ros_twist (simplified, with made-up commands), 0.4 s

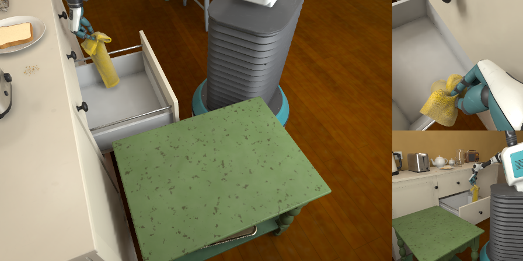R 382 -603 653, -37 27 -89, 88 -20 -42, 0, tips 4 37 123, 18 47 124, 6 45 63, -10 43 56, -22 42 51. Camera 1096 311 1383, -53 -29 -80, -48 88 0

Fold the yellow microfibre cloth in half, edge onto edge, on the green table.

twist: {linear: {x: -0.008, y: 0.008, z: -0.004}, angular: {x: -0.05, y: 0.06, z: 0.07}}
gripper: {position: 0.000}
thumb: {thumb_x: 0.000, thumb_y: 0.000, thumb_z: 0.000}
index: {index_x: 0.000, index_y: 0.000, index_z: 0.000}
middle: {middle_x: 0.000, middle_y: 0.000, middle_z: 0.000}
ring: {ring_x: 0.000, ring_y: 0.000, ring_z: 0.000}
little: {little_x: 0.000, little_y: 0.000, little_z: 0.000}
